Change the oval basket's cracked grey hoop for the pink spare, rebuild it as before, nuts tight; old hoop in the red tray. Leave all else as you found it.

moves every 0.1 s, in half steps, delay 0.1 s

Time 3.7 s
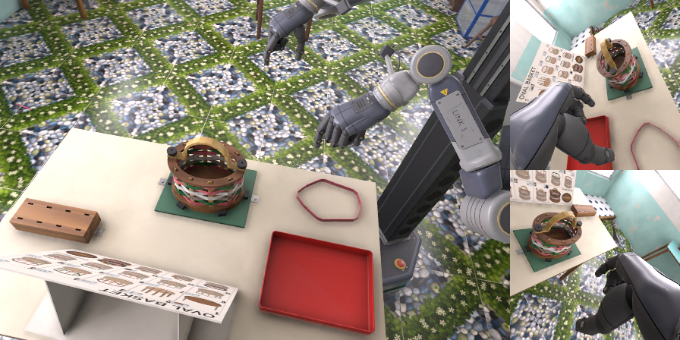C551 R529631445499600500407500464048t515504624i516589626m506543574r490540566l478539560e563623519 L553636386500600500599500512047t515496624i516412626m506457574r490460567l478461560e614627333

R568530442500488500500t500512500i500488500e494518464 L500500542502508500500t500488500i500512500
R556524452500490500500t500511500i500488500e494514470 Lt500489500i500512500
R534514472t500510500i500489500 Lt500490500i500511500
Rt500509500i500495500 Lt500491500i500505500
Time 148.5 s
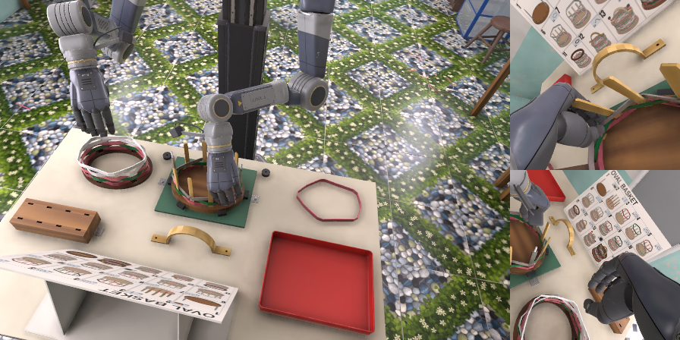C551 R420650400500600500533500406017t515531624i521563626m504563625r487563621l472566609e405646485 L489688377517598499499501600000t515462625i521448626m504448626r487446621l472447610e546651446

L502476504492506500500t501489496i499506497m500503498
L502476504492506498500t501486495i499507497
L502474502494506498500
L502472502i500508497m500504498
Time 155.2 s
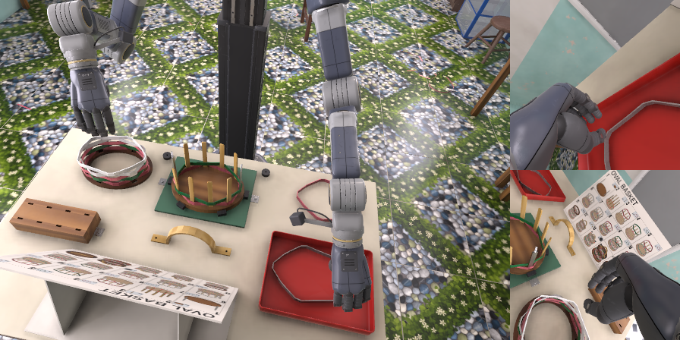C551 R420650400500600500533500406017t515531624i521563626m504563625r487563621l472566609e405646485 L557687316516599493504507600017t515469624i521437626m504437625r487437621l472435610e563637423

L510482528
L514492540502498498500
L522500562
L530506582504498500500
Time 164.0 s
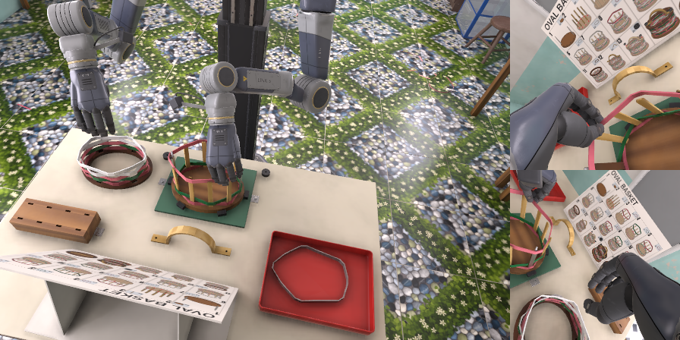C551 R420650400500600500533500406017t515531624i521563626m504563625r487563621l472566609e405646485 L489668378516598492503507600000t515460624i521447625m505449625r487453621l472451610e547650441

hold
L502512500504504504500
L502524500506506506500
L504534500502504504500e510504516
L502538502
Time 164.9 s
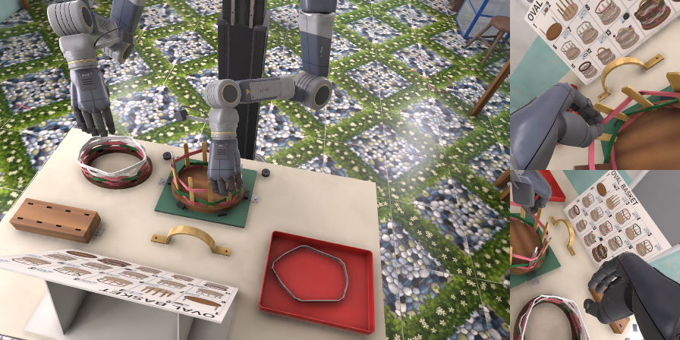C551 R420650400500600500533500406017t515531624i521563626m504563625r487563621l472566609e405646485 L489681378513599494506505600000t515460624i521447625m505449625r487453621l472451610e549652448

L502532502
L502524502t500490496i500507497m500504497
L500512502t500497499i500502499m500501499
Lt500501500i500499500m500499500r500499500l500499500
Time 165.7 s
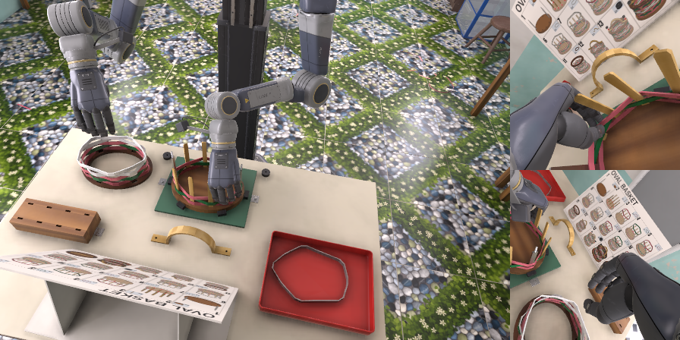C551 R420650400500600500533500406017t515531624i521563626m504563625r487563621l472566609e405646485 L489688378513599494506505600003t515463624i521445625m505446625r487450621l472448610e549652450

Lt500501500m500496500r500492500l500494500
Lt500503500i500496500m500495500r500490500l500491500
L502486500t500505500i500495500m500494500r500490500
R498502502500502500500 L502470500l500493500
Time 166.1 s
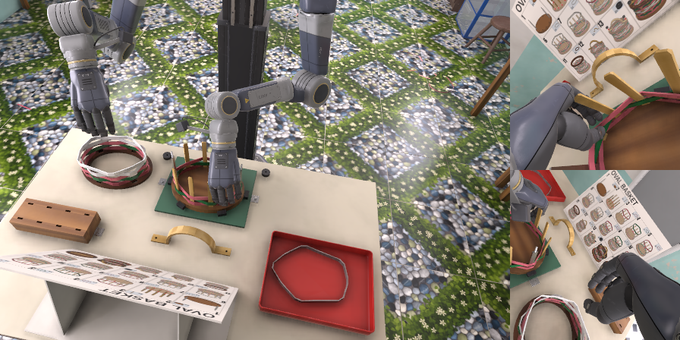C551 R420650400500600500533500406017t515531624i521563626m504563625r487563621l472566609e405646485 L489688378513599494506505600010t515466624i521440625m505440625r487441621l472440610e549652450

R482520502500514504500 L502450502
R466538500500528508500e534516522 L500436502m499499500
R458546500500536510500e544520524 L500428502
R456548498500536510500 L502424502
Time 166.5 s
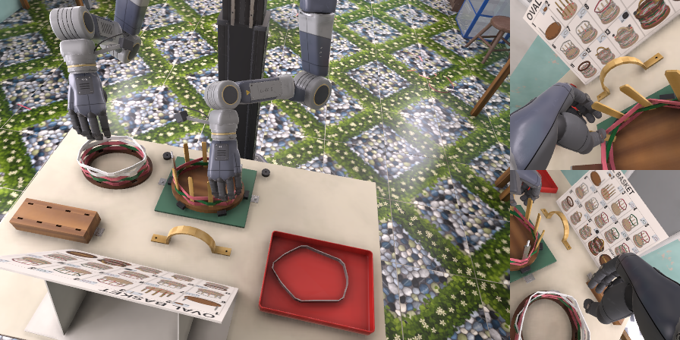C551 R414656400496600500520501402017t515531624i521563626m504563625r487563621l472566609e412649488 L489676377513599494506505600017t515469624i521437625m504437625r487436621l472435610e548651445

R456548498500536510500 L502424502
R456548498500536510500 L502432500
R456550500500536510500 L502460500
R456548500500536512500 L502486502
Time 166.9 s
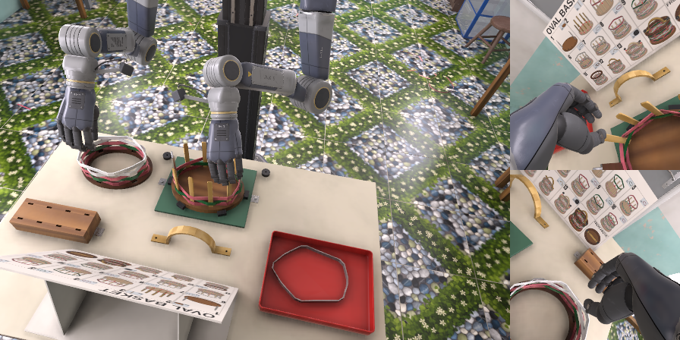C551 R405665400491600502495502400017t515531624i521563626m504563625r487563621l472566609e421652490 L489662377513599494506505600018t515469624i521437625m504437625r487436621l472435610e547649438

R458546498498536512500
R462540498498532510500
R478524500500518506500
R494508502500506502500
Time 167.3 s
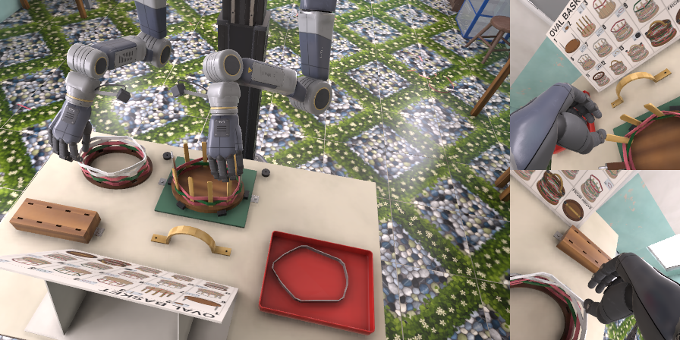C551 R395676399484599506468500405017t515531624i521563626m504563625r487563621l472566609e430654491 L489661378513599494506505600018t515469624i521437625m504437625r487436621l472435610e547648437

hold
hold
hold
hold
R500518500 L474504502502512496500e496490478
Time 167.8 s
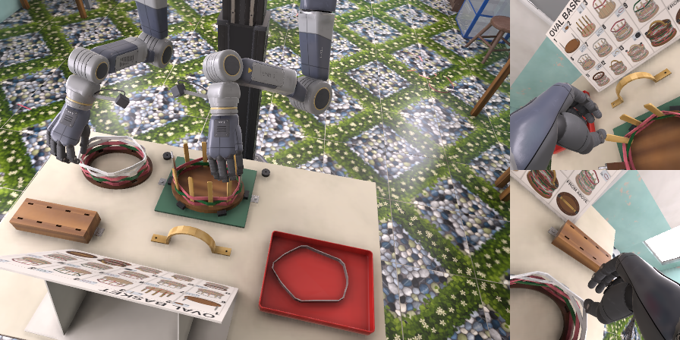C551 R395677399484598506467500406017t515531624i521563626m504563625r487563621l472566609e431654491 L489661378513599494506505600018t515469624i521437625m504437625r487436621l472435610e547648437

R500536500 L446508504504526494500e488484466
R500536500 L434510504502530492500e482482466
R500526502 L434512506502530494500e478482468
R500522502 L438510506502530494500
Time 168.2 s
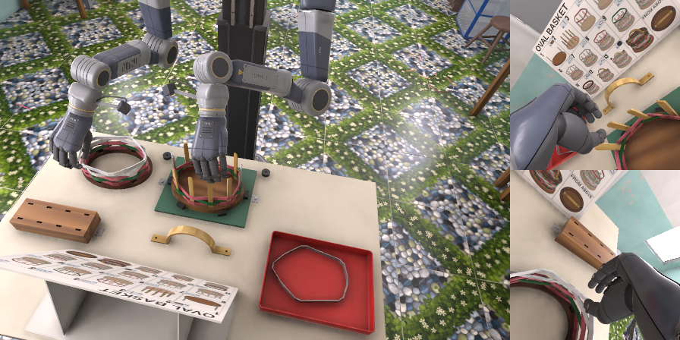C551 R394682399484598506467500406017t515531624i521563626m504563625r487563621l472566609e436654491 L480662378517598494521503598018t515469624i521437625m504437625r487436621l472435610e544645432

R500520504 L446508504502526494500
R502512502 L468504504502516498500
R502502502
hold
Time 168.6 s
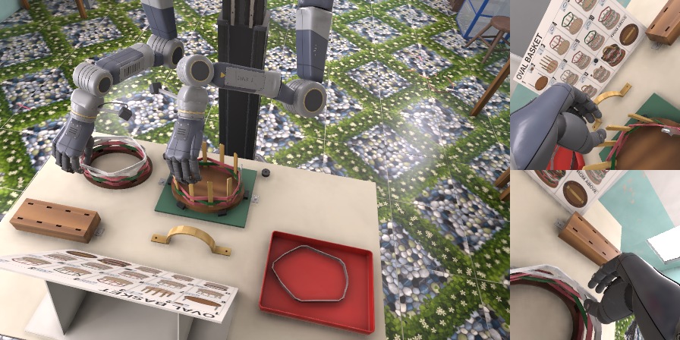C551 R394687399484599506467500406017t515531624i521563626m504563625r487563621l472566609e440654490 L469664378519598492539499592018t515469624i521437625m504437625r487436621l472435610e540642427

Rt500503500i500495500m500496500r500496500l500496500
Rt500504500i500494500l500495500
Rt500504500m500495500r500496500l500495500
Rt500504500i500494499m500495500r500495500l500495500
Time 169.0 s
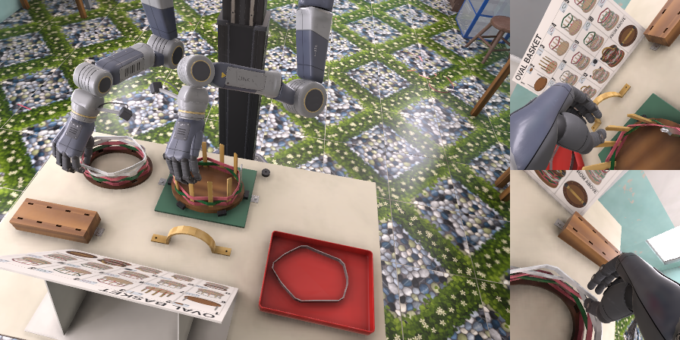C551 R394687399484598506467500406011t515533624i521558626m504560625r487560621l472562609e440654490 L469664379519598492539500592018t515469624i521437625m504437625r487436621l472435610e540642427

Rt500504500i500494500m500495500l500495500
Rt500504500i500495500m500495500r500495500l500495500
Rt500504500i500496500m500495500r500495500l500495500
Rt500504500r500495500
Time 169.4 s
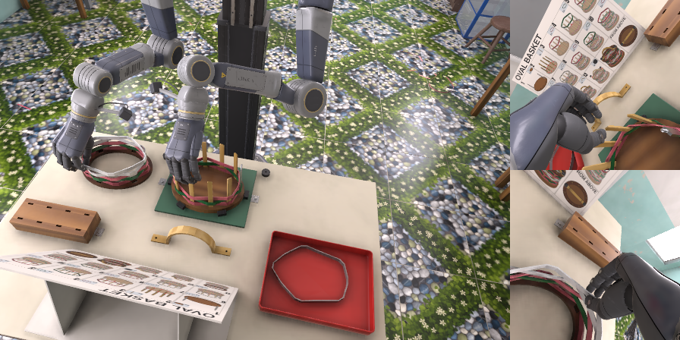C551 R394687399484598506467500406001t515537624i521553626m504554625r487555621l472556609e440654490 L469664378519598492539500592018t515469624i521437625m504437625r487436621l472435610e540642427

Rt500503499i500497499m501500500r500493500l501494500
Rt501510496i500494497m501499498
Rt502516493i499491496m501497497
hold
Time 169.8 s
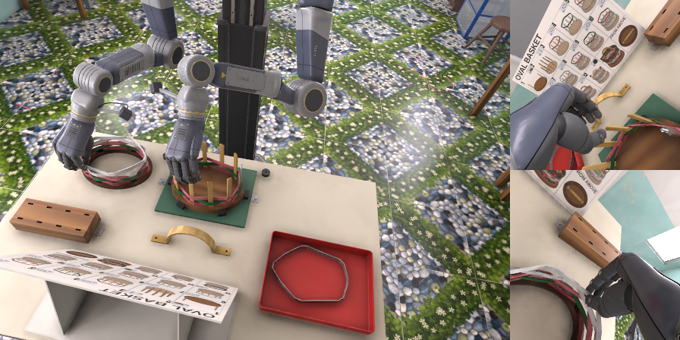C551 R394687399484598506467500406000t515539624i521552625m504553625r487548622l473550609e440654490 L469664378519598492539500592018t515469624i521437625m504437625r487436621l472435610e540642427

R502496502i499490496m500495498
R502478502
R502456502
R500432502e424492504
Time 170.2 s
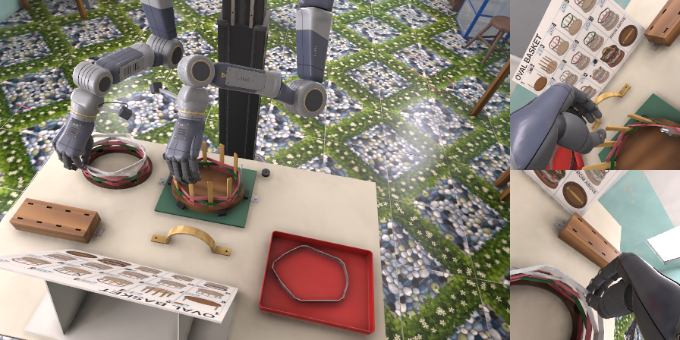C551 R394684399483598506467500406000t516540623i521552625m504553625r487547621l473549609e436654491 L469664378519598492539500592018t515469624i521437625m504437625r487436621l472435610e540642427

R500416502
R500410504
R504416502
R510440498496500502500
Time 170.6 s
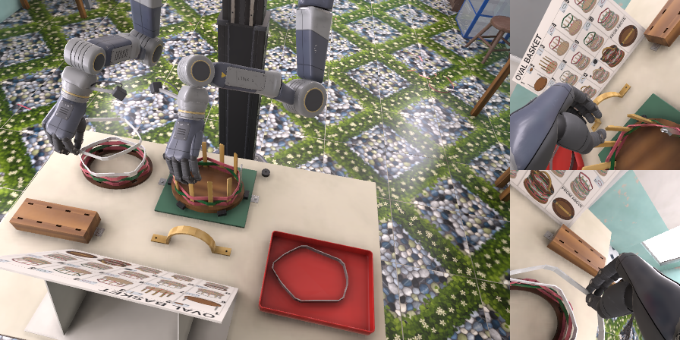C551 R394666399483598506467500406000t516540623i521552625m504553625r487547621l473549609e418651489 L469664379519598492539500592018t515469624i521437625m504437625r487436621l472435610e540642427

R514466496492498504500
R518484496492498502500
R518492496494498502500
R512498498496500502500
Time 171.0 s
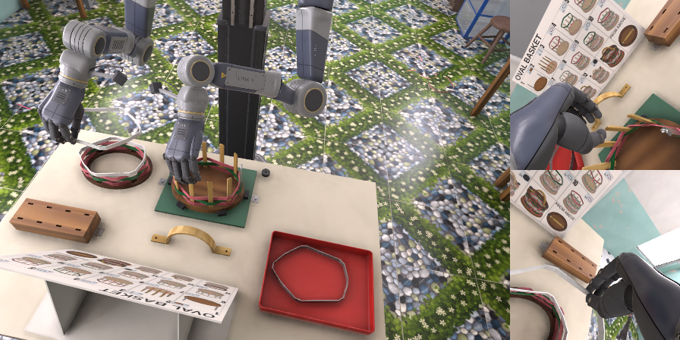C551 R397659398482598501468495405000t516540623i521552625m504553625r487547621l473549609e418651488 L469664378519598492539500592018t515469624i521437625m504437625r487436621l472435610e540642427

hold
R502498500
hold
hold
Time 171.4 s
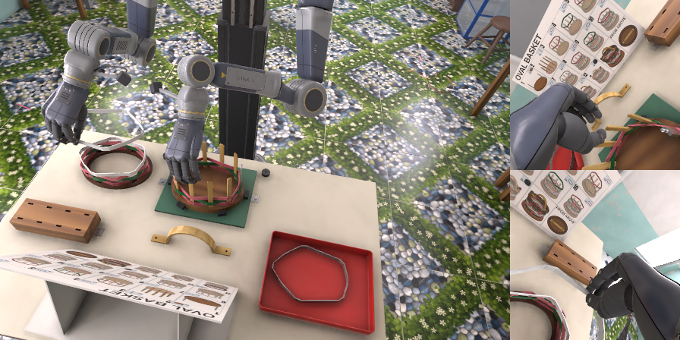C551 R398659397481598499468493406000t516540623i521552625m504553625r487547621l473549609e419651488 L469664378519598492539500592018t515469624i521437625m504437625r487436621l472435610e540642427

L502512500
L502524500
L500530500
L500528500
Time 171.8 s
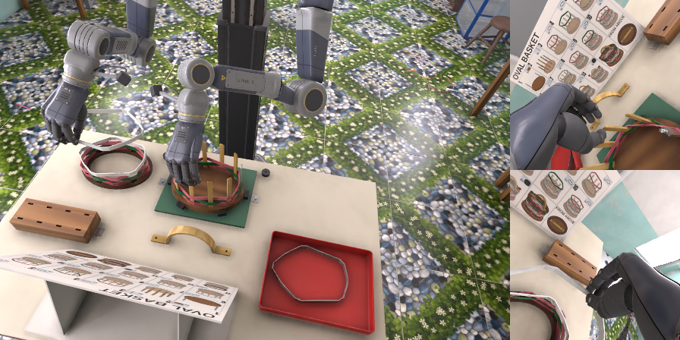C551 R398659397481598499468493406000t516540623i521552625m504553625r487547621l473549609e419651488 L469668378519598492539500592018t515469624i521437625m504437625r487436621l472435610e541643428

L500518496
L500506494
L500500496
L500496500
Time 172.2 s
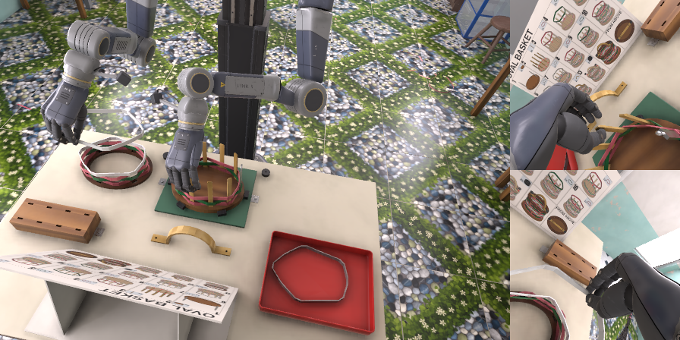C551 R398659397481598499468493406000t516540623i521552625m504553625r487547621l473549609e419651488 L468671377519598492539500592018t515469624i521437625m504437625r487436621l472435610e541644429

L502488504
L504478508
L504468510
L500466510
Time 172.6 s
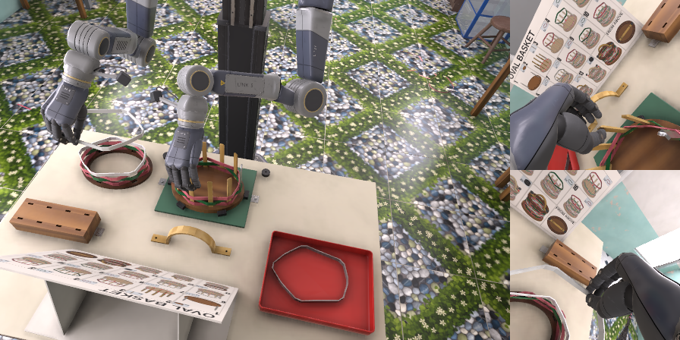C551 R398659397481598499468493406000t516540623i521552625m504553625r487547621l473549609e419651488 L468668378519598492539500592018t515469624i521437625m504437625r487436621l472435610e540643428

L484476520500510500500
L466490534500520500500
L458494540500524500500
L462496536500522500500
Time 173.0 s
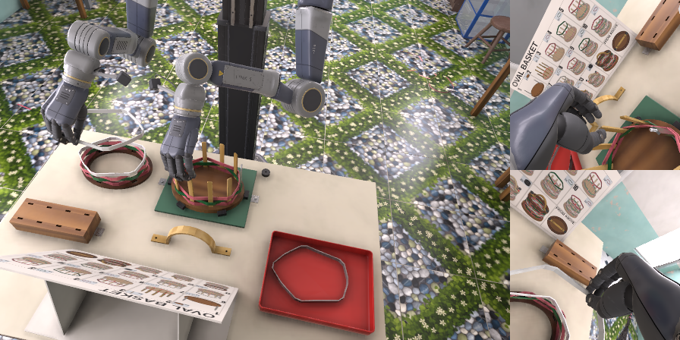C551 R398659397481598500468493406000t516540623i521552625m504553625r487547621l473549609e419651488 L463664383518598491547500588018t515469624i521437625m504437625r487436621l472435610e538642427

L478498522
L494500508500504500500
hold
hold
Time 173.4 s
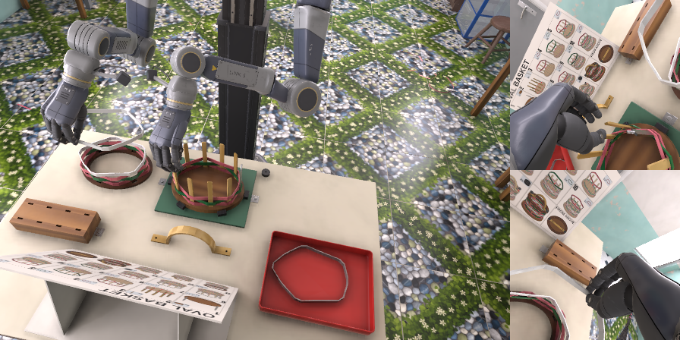C551 R398659397481598499468493406000t516540623i521552625m504553625r487547621l473549609e419651488 L459664386518598489554500584018t515469624i521437625m504437625r487436621l472435610e537642427

Rt503514495 L502510502
L502524502e508504504
L504530502
L504526502
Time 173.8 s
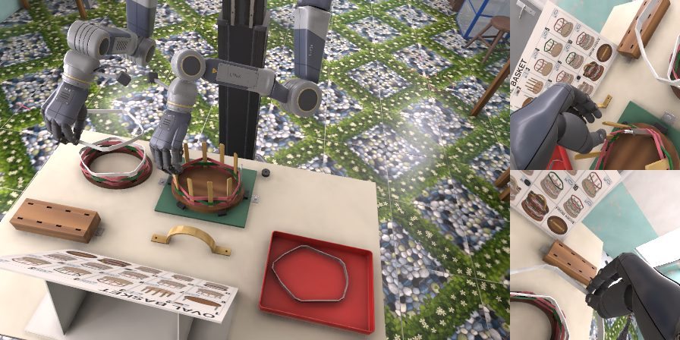C551 R398659397481598500468493406000t516540624i521552625m504553625r487547621l473549609e419651488 L459667386518598489554499584018t515469624i521437625m504437625r487436621l472435610e538643428

L506516504
L510506506
L508500506
L504498504
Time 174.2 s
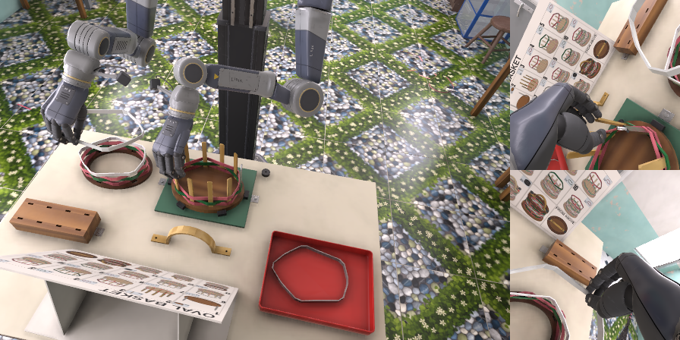C551 R398659397481598499468493406000t516540624i521552625m504553625r487547621l473549609e419651488 L460671387518598489554500584018t515469624i521437625m504437625r487436621l472435610e539644430

L498488500
L494476498
L496468498
L500466500500498500500
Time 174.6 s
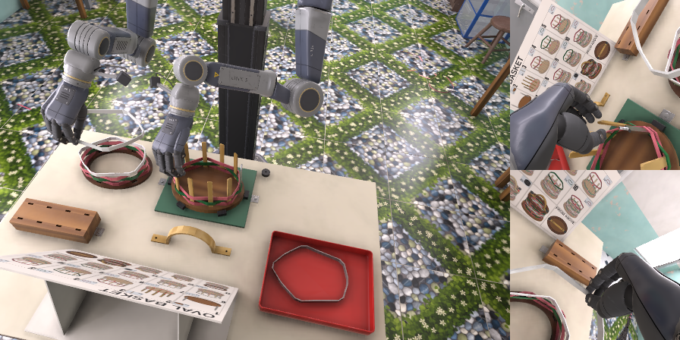C551 R398659397481598499468493406000t516540624i521552625m504553625r487547621l473549609e419651488 L459667387518598489554499584018t515469624i521437625m504437625r487436621l472435610e538643427

L514478518500486500500
L526492536498474500500
L532498546498470500500
L534500548500468500500
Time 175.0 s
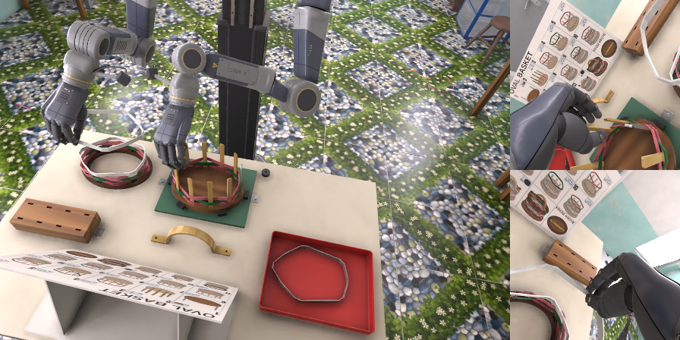C551 R398659397481598500468493406000t516540624i521552625m504553625r487547621l473549609e419651488 L462664390518598491546500589018t515469624i521437625m504437625r487436621l472435610e537643429

L534500548500468500500
L534500546500468500500
L534500546502468500500e494506512
L532498546502468498500e494506514
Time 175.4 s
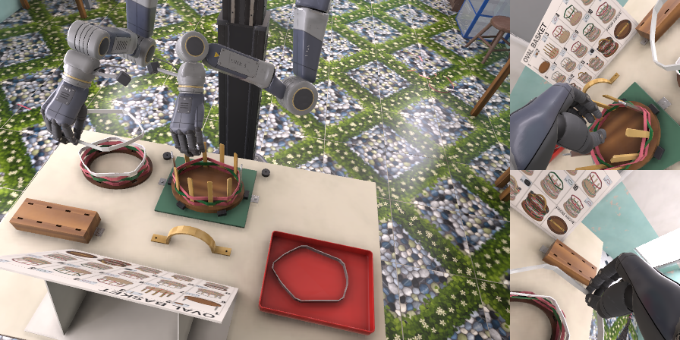C551 R398659397481598499468493406000t516540624i521552625m504553625r487547621l473549609e419651488 L470664402520598496520500598018t515469624i521437625m504437625r487436621l472435610e536647435

L526498538500474498500e488512532
L518496532500480500500e482522558
L518498528500482500500e480526578
L516502518e488516558
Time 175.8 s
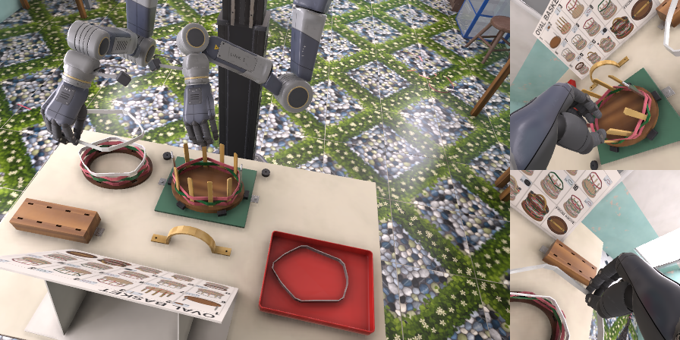C551 R398659397481598500468493406000t516540624i521552625m504553625r487547621l473549609e419651488 L475663409520598500501500600018t515469624i521437625m504437625r487436621l472435610e533651446

L510504506500496498500
L504500500
hold
L500500502
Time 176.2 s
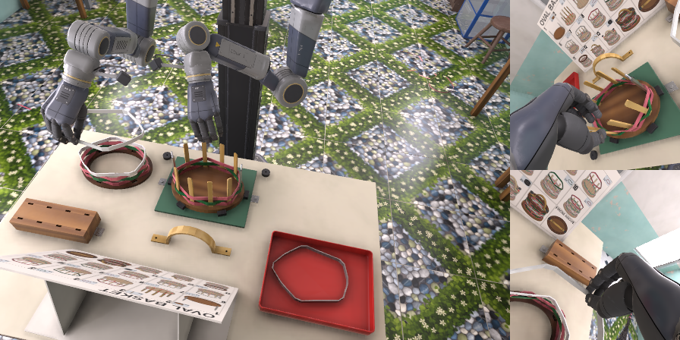C551 R398659397481598500468493406000t516540624i521552625m504553625r487547621l473549609e419651488 L476664411521598501498500600018t515469624i521437625m504437625r487436621l472435610e532651449

L502512502
L502524502
L502528502
L500526504
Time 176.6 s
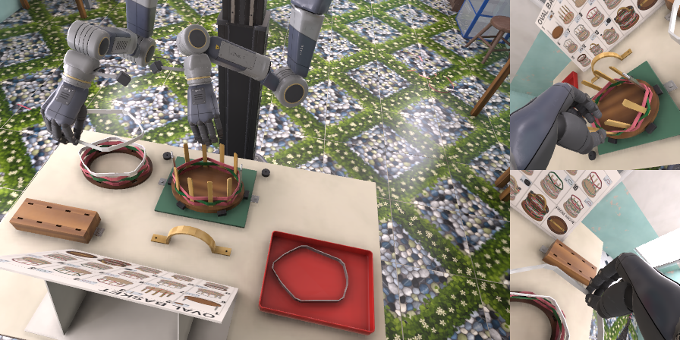C551 R398659397481598499468493406000t516540624i521552625m504553625r487547621l473549609e419651488 L476667411521598501498500600018t515469624i521437625m504437625r487436621l472435610e534652451

L502520508
L502508510
L502500508
hold
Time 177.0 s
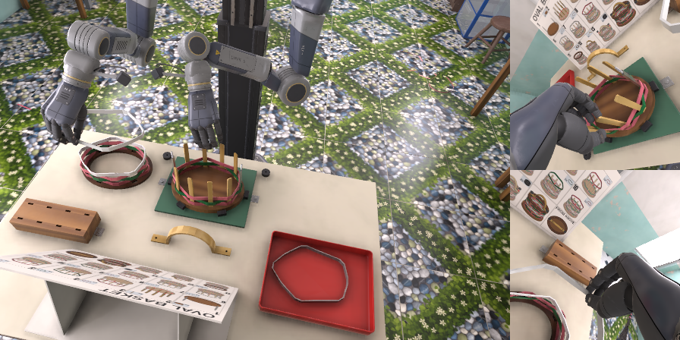C551 R398659397481598499468493406000t516540624i521552625m504553625r487547621l473549609e419651488 L476671412521598501498500600018t515469624i521437625m504437625r487436621l472435610e535652452

L502490500
L502478496
L502470494
L504466494500502500500
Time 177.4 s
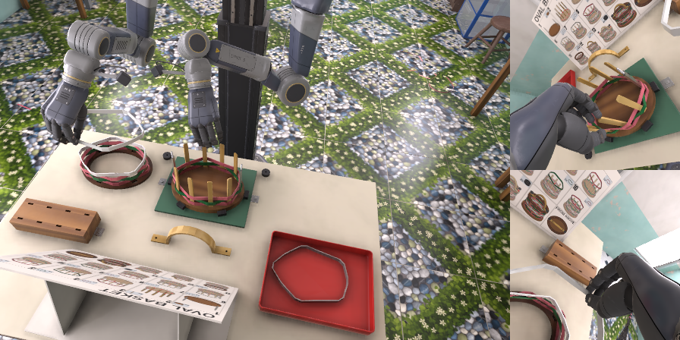C551 R398659397481598499468493406000t516540624i521552625m504553625r487547621l473549609e419651488 L476668412521598501498500600018t515469624i521437625m504437625r487436621l472435610e534652451

L516476492500512500500
L532492488500524500500
L542500486500530500500
L544498486500532500500
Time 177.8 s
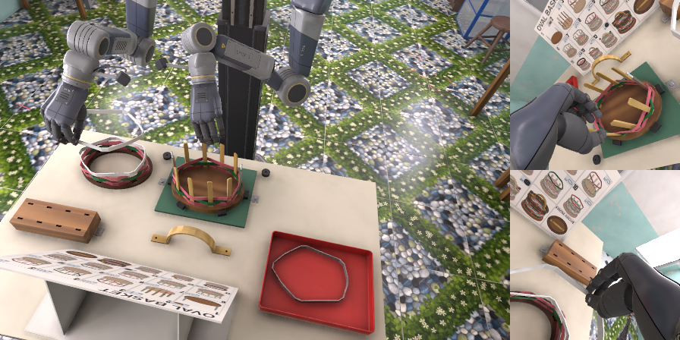C551 R398659397481598500468493406000t516540624i521552625m504553625r487547621l473549609e419651488 L480664409521598499510499599018t515469624i521437625m504437625r487436621l472435610e539653455

L542498484500532500500
L540500484498532500500
L540500486498532500500
L542498486500530500500
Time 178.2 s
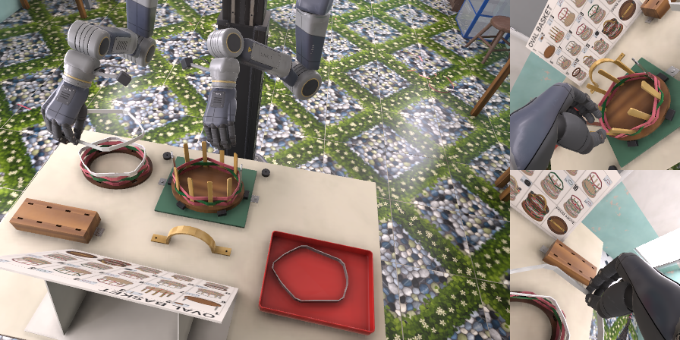C551 R398659397481598499468493406000t516540624i521552625m504553625r487547621l473549609e419651488 L488664405520598494531499595018t515469624i521437625m504437625r487436621l472435610e545654464

L542500486500530500500
L538500486500528500500
L524498492498518500500
L510498498
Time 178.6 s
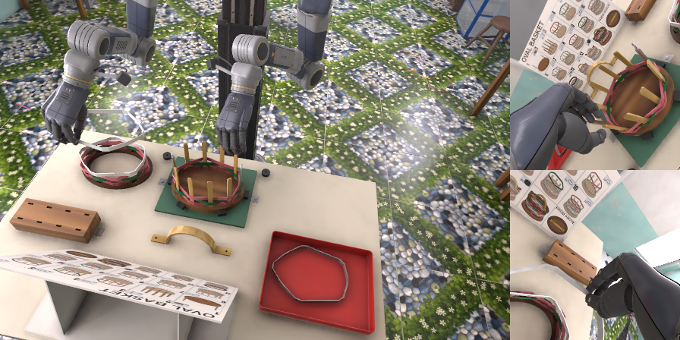C551 R398659397481598499468493406000t516540624i521552625m504553625r487547621l473549609e419651488 L497664401518598490552499585018t515469624i521437625m504437625r487436621l472435610e548654476

L502500502500502500500
hold
hold
L502512502
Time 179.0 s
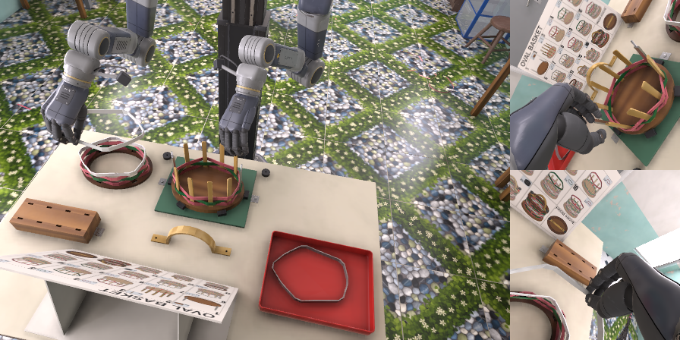C551 R398659397481598500468493406000t516540624i521552625m504553625r487547621l473549609e419651488 L498664401518598489554500584018t515469624i521437625m504437625r487436621l472435610e548654476

L502524502
L502530504
L504528506
L506518506
